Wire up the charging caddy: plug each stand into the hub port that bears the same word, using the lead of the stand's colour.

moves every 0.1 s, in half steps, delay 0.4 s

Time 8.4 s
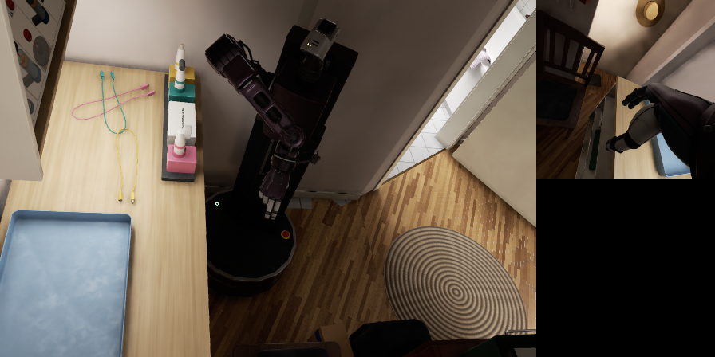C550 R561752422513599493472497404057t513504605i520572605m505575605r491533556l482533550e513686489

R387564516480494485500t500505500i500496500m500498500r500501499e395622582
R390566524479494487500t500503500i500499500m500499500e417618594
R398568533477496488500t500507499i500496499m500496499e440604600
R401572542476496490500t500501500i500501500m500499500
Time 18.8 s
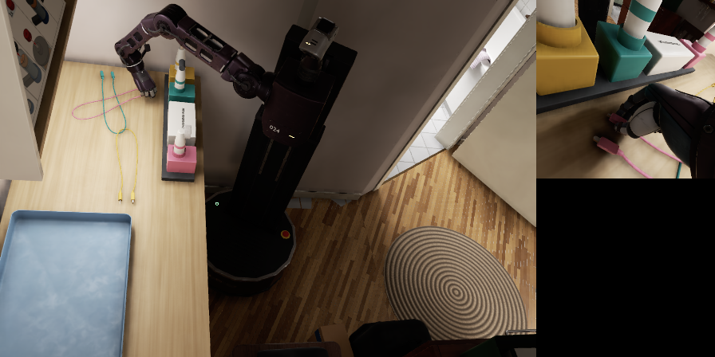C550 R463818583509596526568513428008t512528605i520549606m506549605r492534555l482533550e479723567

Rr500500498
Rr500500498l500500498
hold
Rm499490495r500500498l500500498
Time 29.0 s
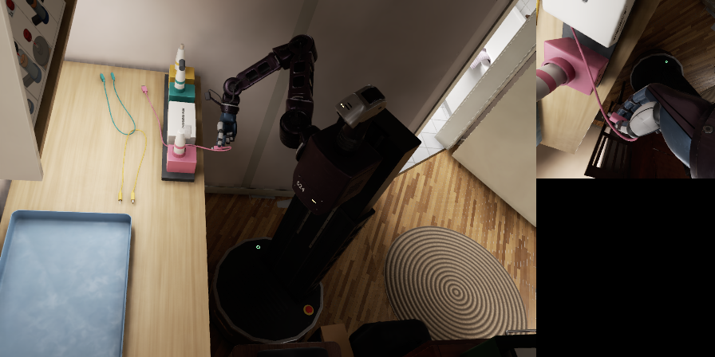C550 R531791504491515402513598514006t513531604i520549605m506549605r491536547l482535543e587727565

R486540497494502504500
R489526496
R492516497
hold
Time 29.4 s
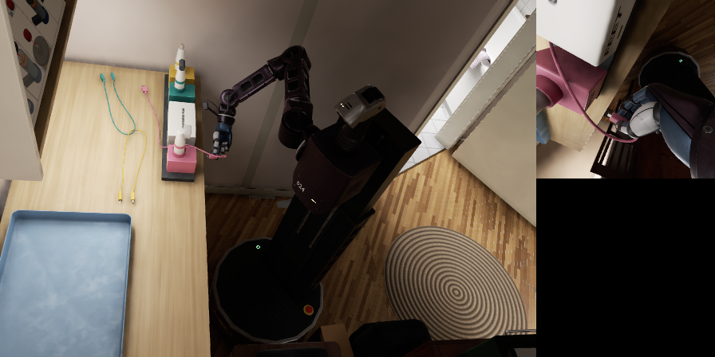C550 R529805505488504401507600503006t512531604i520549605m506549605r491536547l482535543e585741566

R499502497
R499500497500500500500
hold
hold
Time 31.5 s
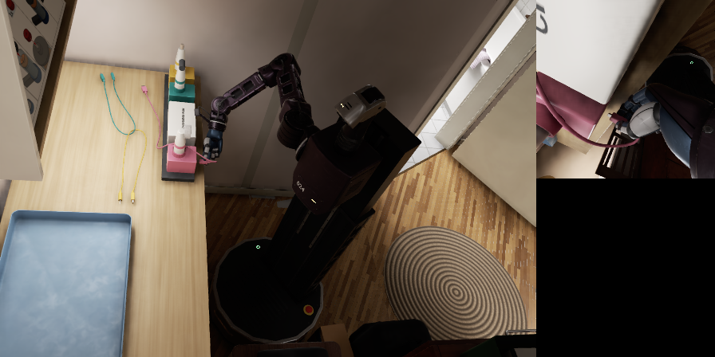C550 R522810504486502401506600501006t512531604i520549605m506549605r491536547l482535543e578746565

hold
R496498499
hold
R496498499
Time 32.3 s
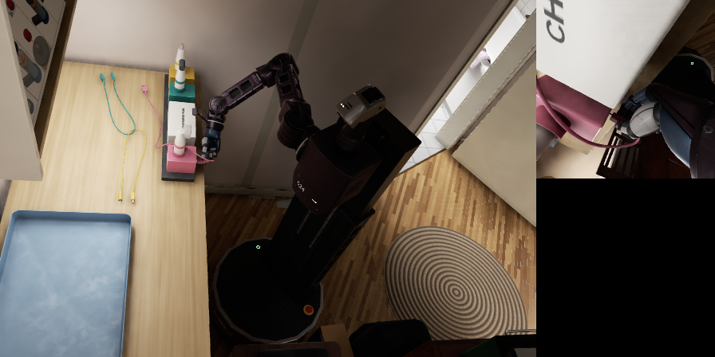C550 R520810504486502401506600501006t512531604i520549606m505549605r491536547l482535543e577746565

R496498494
R495498496
R492498497
hold
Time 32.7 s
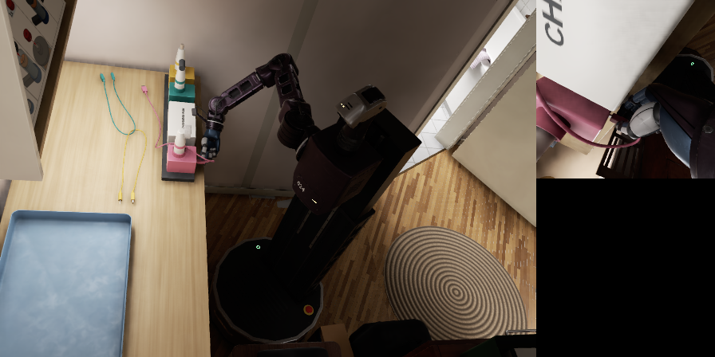C550 R520811504486502401506600501006t512530604i520548605m505549605r491536547l482535543e577747565

R493498496
hold
R493498496
Rt505518493i498489495
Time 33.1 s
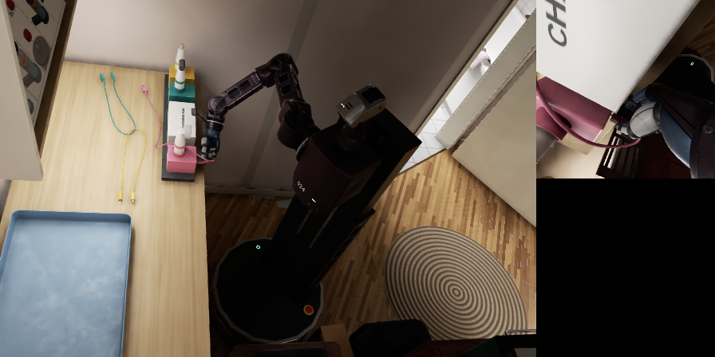C550 R520811504487502401506600501006t511531604i520548605m505549605r491536547l482535543e576746565

hold
hold
R491498495502502501500t506522491i498487494m499489494
R489498494t506523490m499488494
R489498494500502500500
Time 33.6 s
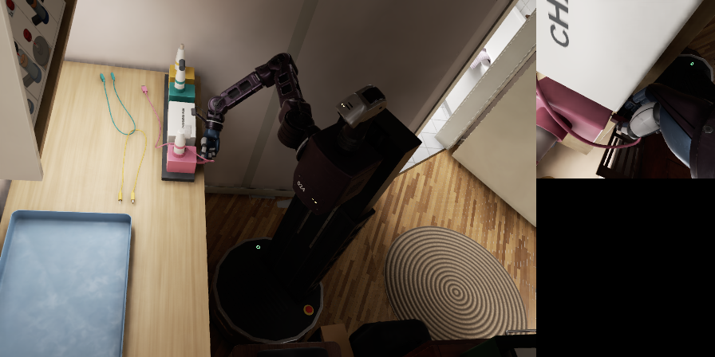C550 R520810504487502401507600501006t511531604i519548605m505549605r491536547l482535543e576746565

R487498494m500489495
R487498494
R487498494
R486498493500504500500
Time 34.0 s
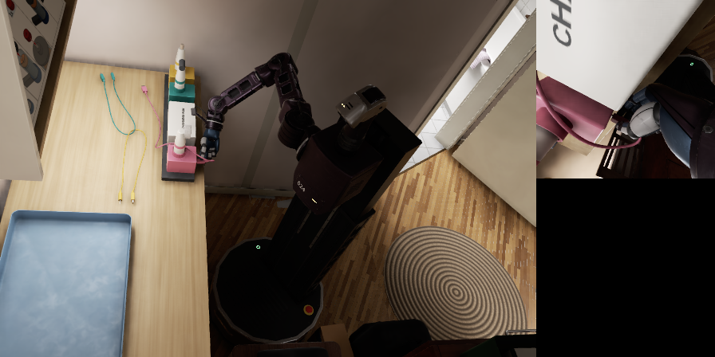C550 R519810504486502401507600502005t511530604i520548605m505549604r491536547l482535543e576746565

R484498492
R484496490
hold
R488496492
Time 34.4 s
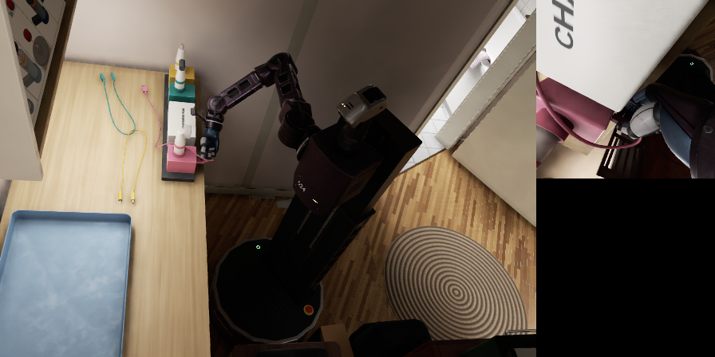C550 R519810504486502401507600501005t511531604i520548605m506549605r491536547l482535543e575746565

R487496494t508523490m498488494
hold
R487498495
R487500494t509523490m500489495
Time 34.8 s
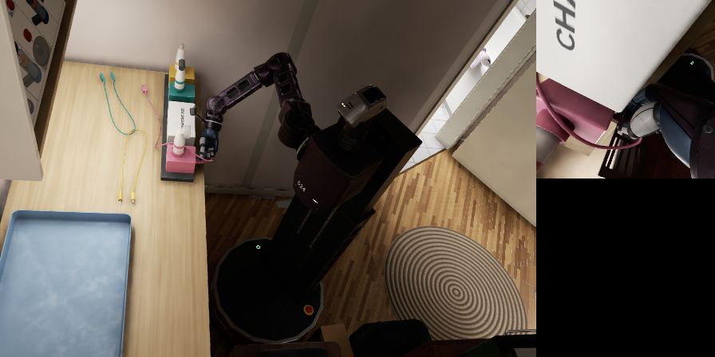C550 R518810503485502401508600501005t510531604i520548605m506549605r491536547l482535543e575746565

R486500491
hold
R486498491
R486496491
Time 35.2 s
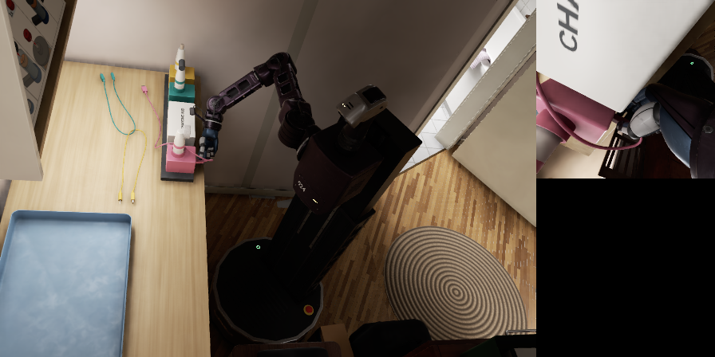C550 R518810504485502401508600501005t510531604i520548605m503549605r491536547l482535543e574746565

R486496493
hold
R487498495t505524489i498487495
hold
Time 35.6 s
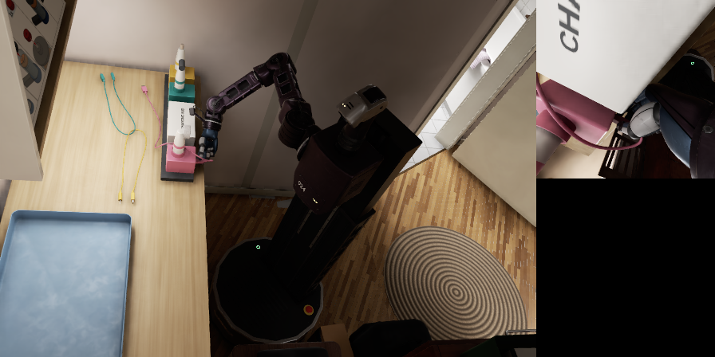C550 R518810503485502401508600501005t510531604i520548605m503549605r491536547l482535543e574746565

R487498494
hold
R492498493
hold
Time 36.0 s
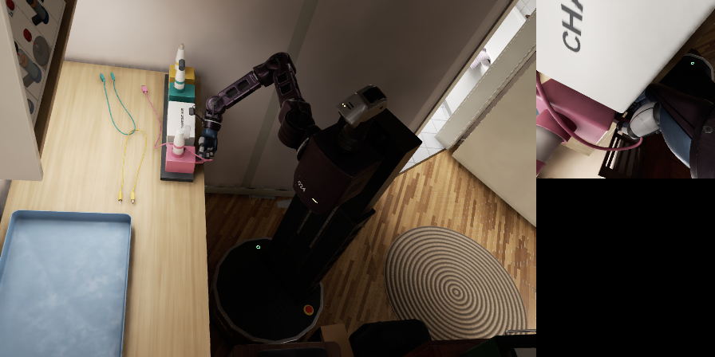C550 R517810503485502401508600501005t509531604i520549605m503549605r491536547l482535543e574746565

hold
R498498495t507522490
R503500497t506517494i497491497m501491496
Rt501506498i499497499m501497499
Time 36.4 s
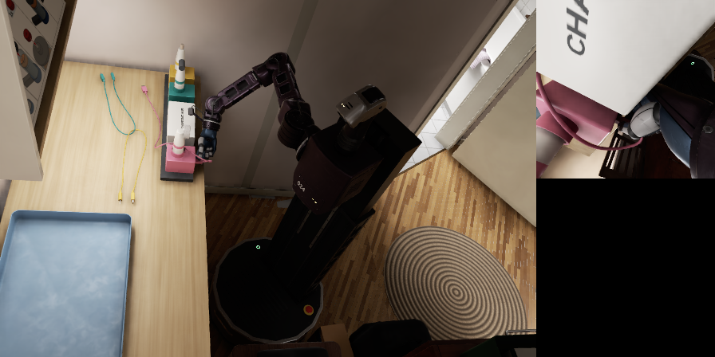C550 R517810503485502401508600501005t509531604i521549605m503550605r491536547l482535543e574746565

Rt499499500i500501500m500501500
Rt499497500i501503500m499503500
Rt499496500i501505500m499505500
hold
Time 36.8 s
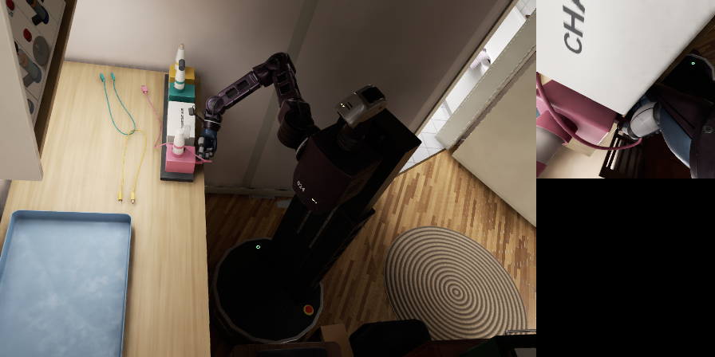C550 R517810503484502401507600501006t510531604i520549605m504550605r491536547l482535543e575746565

Rt501497500i500502500m500501500r500500501l500500501
Rt502498500i499501500m501500500r500499504l501498504
Rt503498500m502500500r500499503l500499503
Rr500499505l501498504
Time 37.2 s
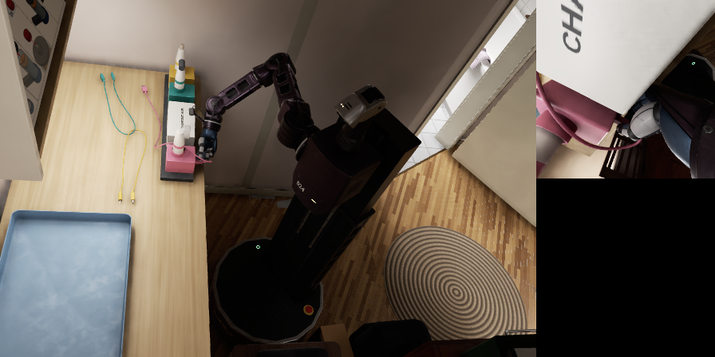C550 R517810503484502401507600501014t509527604i521553605m503554605r491536547l482535543e575746565

R504500501t502494501i500506500m501506500r500500503l500499503
R518500521t501493501i500507500m501507500
R536496544r500500502e550500502
R547484561504500495500t500496500i500504500m500504500l501500501e556482502
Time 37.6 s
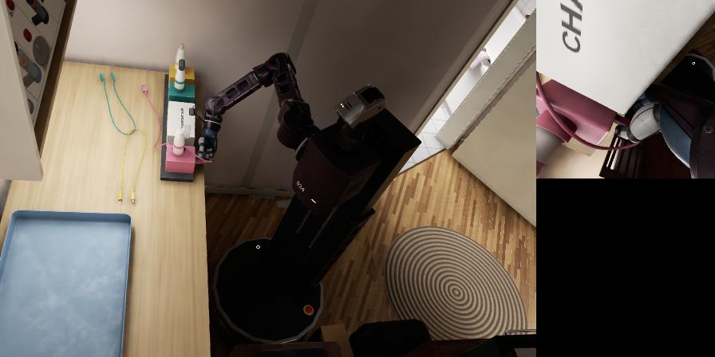C550 R517810503484502401507600501017t511524604i520554605m504555605r491535551l482534546e575746565

R549468568508500488500e546458501
R533442558517500474500r500499501e520422498
R515418543527500465500l500500501
R495410539532502462500
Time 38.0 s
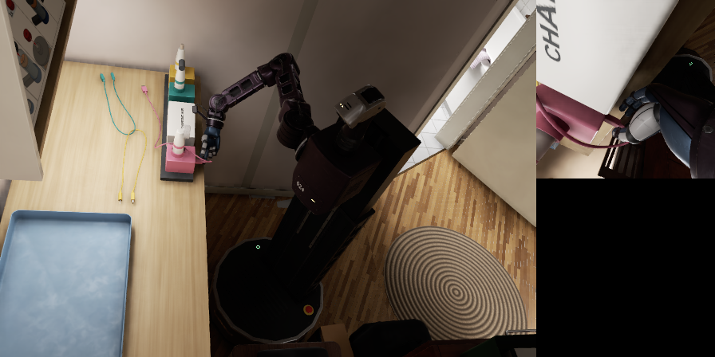C550 R524809512484503401508600502031t512518605i520562605m505562605r491535554l482533549e583744566

R479412542535506466500
R460426548538512475500
R444444551539518484500
R440464545534518493500
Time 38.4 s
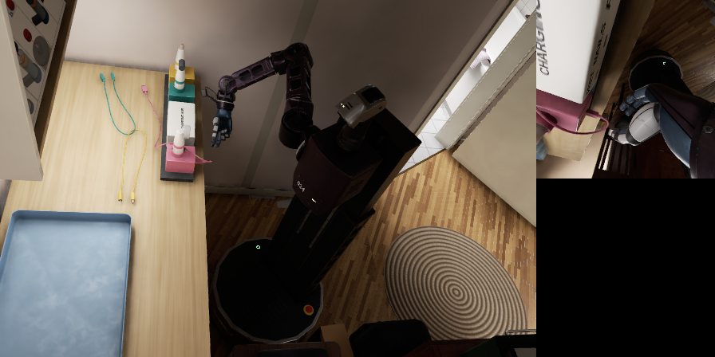C550 R528794524486525404530593520034t512516605i520563605m505563605r491534555l482533550e584724564

R445478536528516497500
R468488519517510500500
R488496504
hold
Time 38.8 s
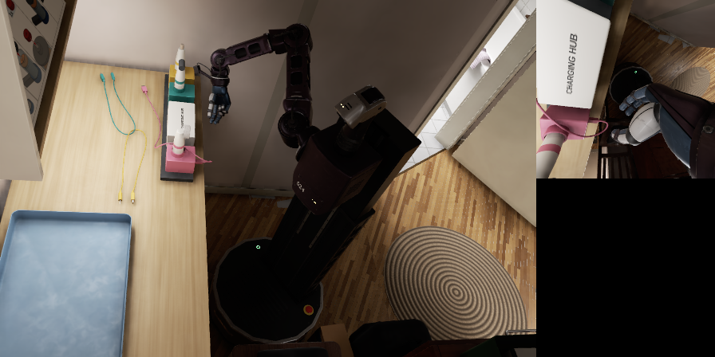C550 R519783534482550415544581538034t512516605i520563605m505563605r491534555l482533550e576709559

hold
B500499501
B497492509
B493480524
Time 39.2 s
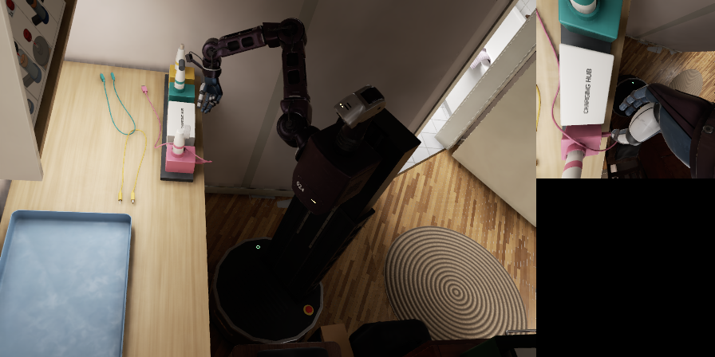C550 R513782538478558422547577544034t512516605i520563605m505563605r491534555l482533550e573708558

B490467538
B488459546
B488459547
B490465540
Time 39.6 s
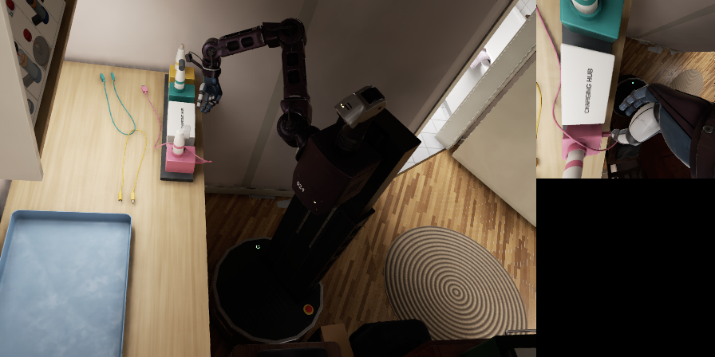C550 R511781537479558421546577545034t512516605i520563605m505563605r491534555l482533550e569708560

B493476528
B496489513
B495490513
B489480526
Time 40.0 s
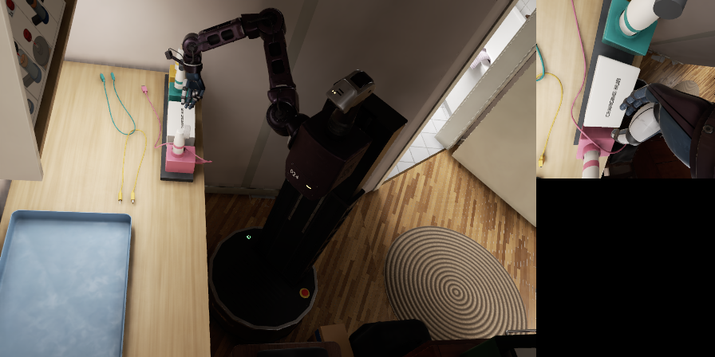C550 R495782539490558419540577550034t512516605i520563605m505563605r491534555l482533550e550708568

B483467541
B479460549
B480461548
B484469538
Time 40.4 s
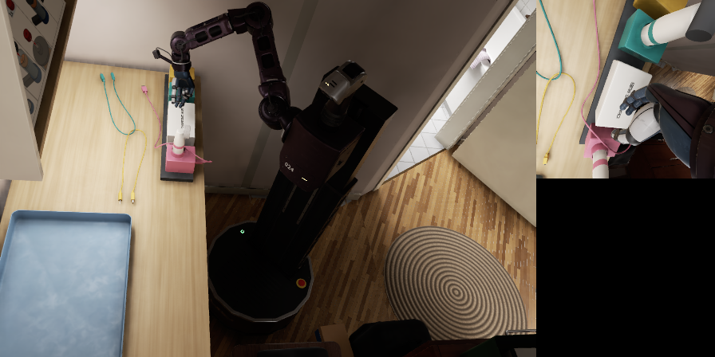C550 R490781537494558419537577553034t512516605i520563605m505563605r491534555l482533550e542707571

B491482523
B494491512
R507496492 B490487519
B481476535
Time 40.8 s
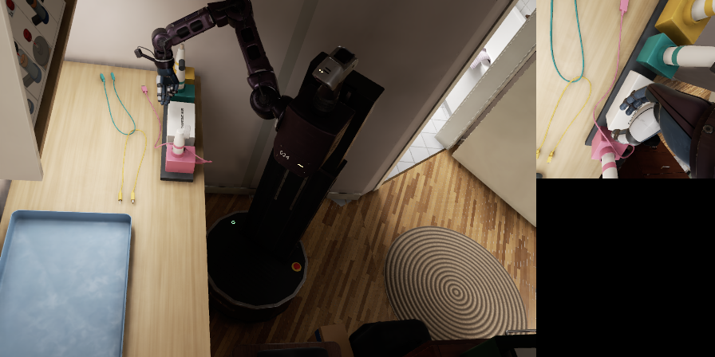C550 R475782538507558419529577557034t512516605i520563605m505563605r491534555l482533550e525708577

B473466548
B471463551
B475467545
B483479530
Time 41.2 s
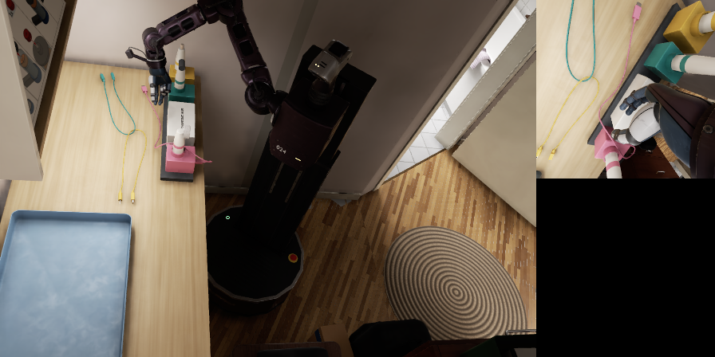C550 R471781535512559420525576560034t512516605i520563605m505563605r491534555l482533550e517708580

hold
hold
hold
hold
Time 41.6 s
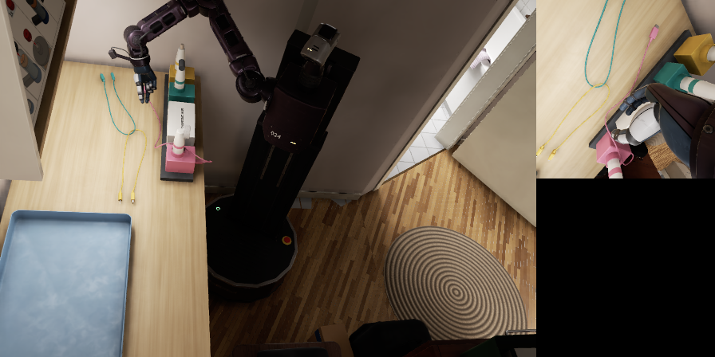C550 R461782536522558421518577561034t512516605i520563605m505563605r491534555l482533550e502708584

hold
hold
hold
hold
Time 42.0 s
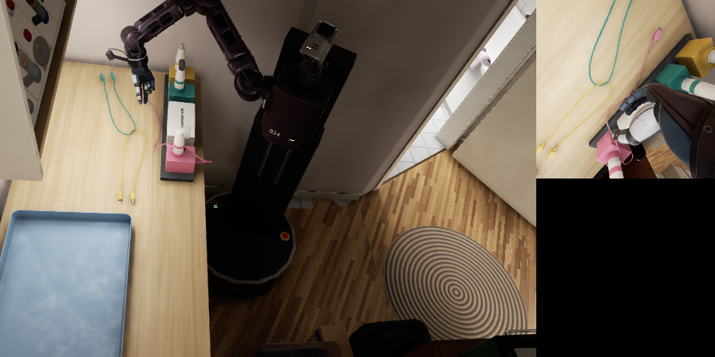C550 R462782534522558422517577562034t512516605i520563605m505563605r491534555l482533550e502708584

hold
hold
R487508519509508505500
R473514541518516508500
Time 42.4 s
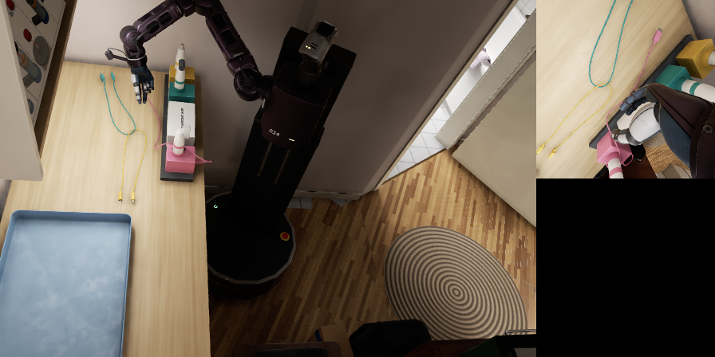C550 R461782535522558422517577562034t512516605i520563605m505563605r491534555l482533550e502708584

R463520559526522511500
R456524567532526511500
R452528570537528510500
R451528570537528509500
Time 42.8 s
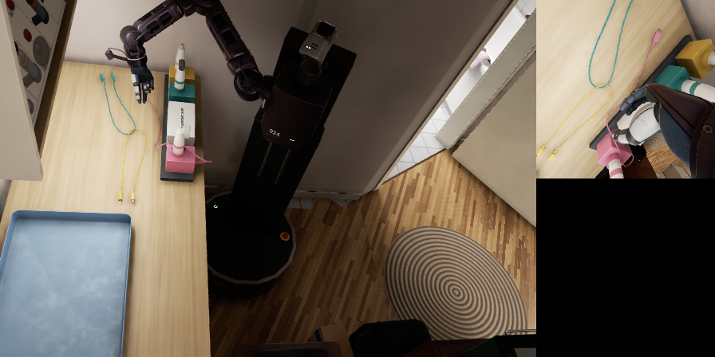C550 R458784539516563424518573565034t512516605i520563605m505563605r491534555l482533550e502706583

R451530570539528505500
R452530572539528503500
R456530574542526502500
R459526575544526502500
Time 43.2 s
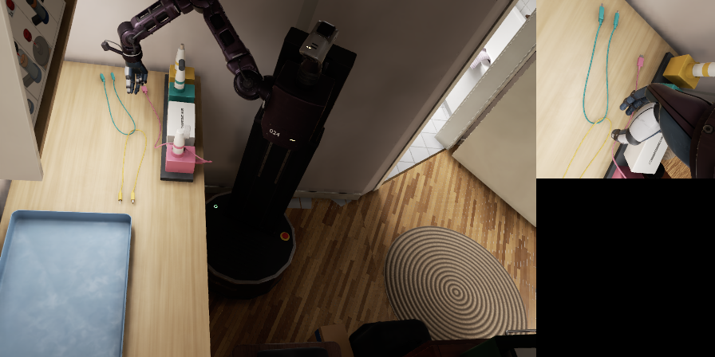C550 R449789553500579438526560576034t512516605i520563605m505563605r491534555l482533550e498704578

R463522578543526504500
R464518579542524506500
R467520577544524507500
R470526576543524504500
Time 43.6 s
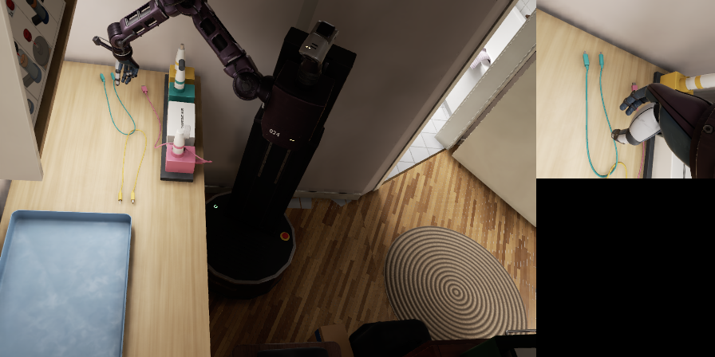C550 R438796570488593464541537583034t512516605i520563605m505563605r491534555l482533550e488708569

R475538561537520504500
R481550544528516503500
R491548526516510501500
R497538509508504501500
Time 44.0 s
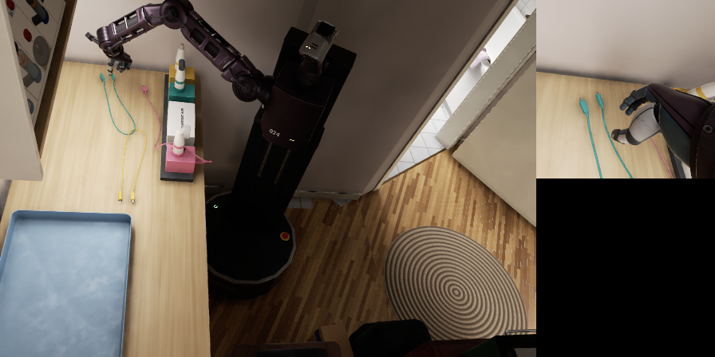C550 R430801588481598497555513582034t512516605i520563605m505563605r491534555l482533550e480718562

R502522501
R503510499
hold
hold
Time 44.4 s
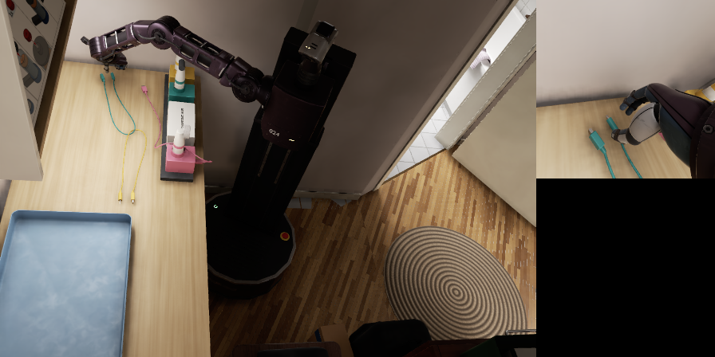C550 R425811598481597515563500578034t512516605i520563605m505563605r491534555l482533550e475732558

hold
R503512497500502500500t501501500i500498500m500498500
R504524499500504500500
R504528499500504500500
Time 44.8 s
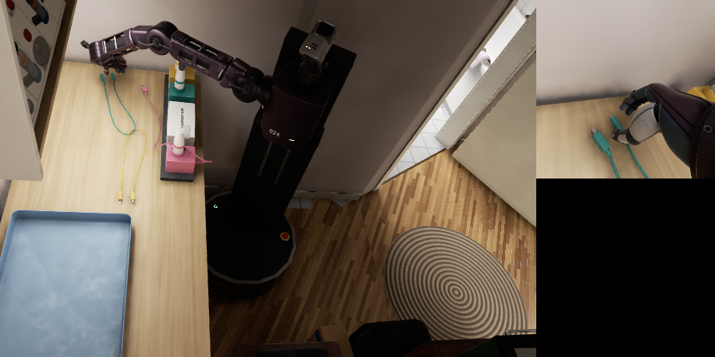C550 R425813598480597516563500578034t512516605i520563605m505563605r491534555l482533550e475733557

R505524498500504500500
R503512497
hold
hold
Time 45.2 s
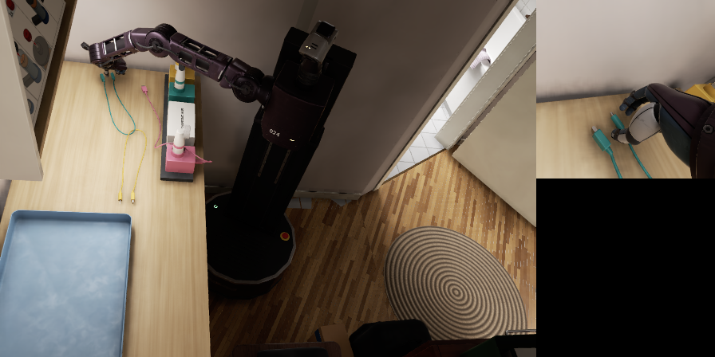C550 R426817598481597516565500576031t513517605i520561605m505561605r491534555l482533550e474738556

Rt500505500i500495500m500495500
hold
Rt500505500i500494500
Rt500505500i500494500m500495500
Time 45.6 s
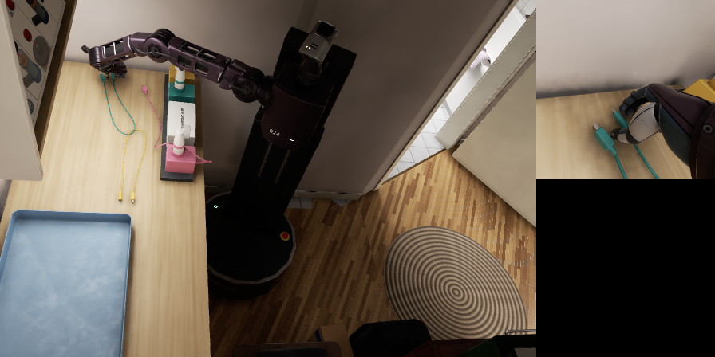C550 R426818598481597516566500576031t513517605i520561605m505561605r491534555l482533550e474740556

Rt500505500i500494500
Rt500505500i499494500m500496501
Rt500505500i499494500m500496501
Rt500500499i500499499m500495500
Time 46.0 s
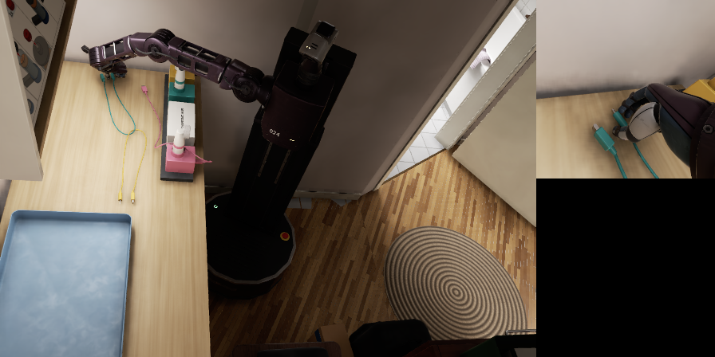C550 R426819598481597516566500576019t513523605i520554606m505556605r491534555l482533550e474740556

Ri500500499m500494499
Rm500494499
Rm500495500
Rt500499500m500496500
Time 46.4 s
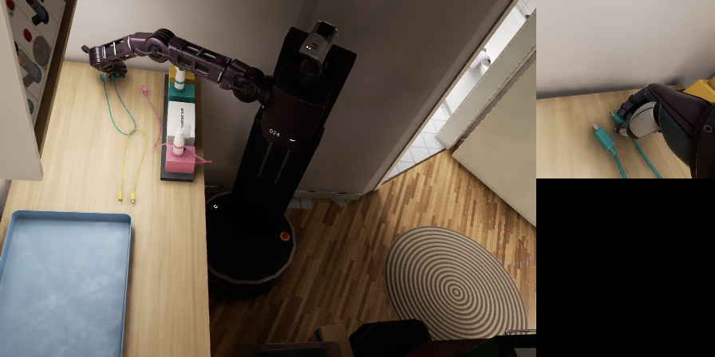C550 R426818598481597516566500576011t513526605i520550606m505551606r491534555l482533550e474740556

Rt500507498i499497499m500499499l500500499
Rt501516496i499493498m499496497r500500498l500500498
Rt502521493i498491497m499493496l501500498
Rm499492496r500500497l501500498
